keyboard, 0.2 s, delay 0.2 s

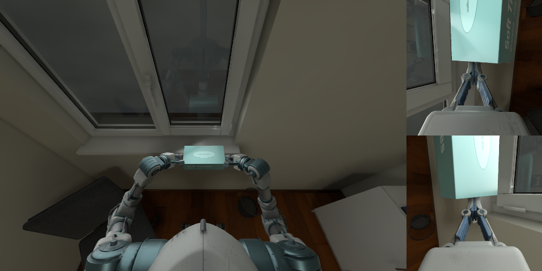R 138 660 391, -43 65 63, -2 -70 71, 0. L -125 663 398, 45 65 61, -2 69 -72, 0. Base. Head 0 50. Camera 1028, 0 77 64, 100 0 0

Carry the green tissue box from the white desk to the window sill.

-
